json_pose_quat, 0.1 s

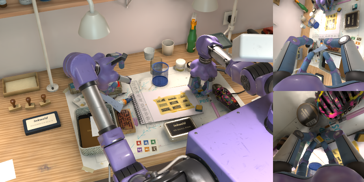R 751 -450 779, 6 -1 -100, 6 100 -1, 27, tips 0 -22 179, 24 0 178, 0 24 179, -23 0 178. L 722 12 1076, 35 -68 -65, -89 -45 0, 55, tips 0 37 179, 37 0 179, 0 -37 179, -37 0 179. Camera -270 502 1946, 66 -38 -65, -51 -86 -1
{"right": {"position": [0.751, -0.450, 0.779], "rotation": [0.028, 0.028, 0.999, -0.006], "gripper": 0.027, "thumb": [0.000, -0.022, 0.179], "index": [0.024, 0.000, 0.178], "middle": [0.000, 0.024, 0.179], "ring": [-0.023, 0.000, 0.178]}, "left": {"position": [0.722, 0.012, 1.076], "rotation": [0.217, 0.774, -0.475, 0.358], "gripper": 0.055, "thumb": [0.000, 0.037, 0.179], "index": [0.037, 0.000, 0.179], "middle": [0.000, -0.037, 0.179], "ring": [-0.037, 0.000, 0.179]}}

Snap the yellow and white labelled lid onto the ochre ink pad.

{"right": {"position": [0.750, -0.450, 0.776], "rotation": [0.030, 0.028, 0.999, -0.006], "gripper": 0.013, "thumb": [0.000, -0.015, 0.176], "index": [0.013, 0.000, 0.174], "middle": [0.000, 0.012, 0.173], "ring": [-0.012, 0.000, 0.173]}, "left": {"position": [0.723, 0.012, 1.076], "gripper": 0.054}}
